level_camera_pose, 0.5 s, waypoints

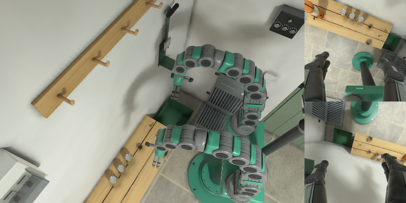R 170 1163 734, 0 100 0, -23 0 -97, 126, tips 0 -75 146, 12 74 147, -12 74 147. L 59 1235 344, -4 100 1, 27 0 96, 124, tips 0 70 147, 12 -71 148, -12 -71 148. Camera 1864, 1 88 48, 100 -2 0
R542791433500600500477500403126t500500500i500500500m500500500 L515809336496600501527500596124t500500500i500500500m500500500

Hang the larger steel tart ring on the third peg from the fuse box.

L512838346489599505534499594114t500491502i500506502m500506502
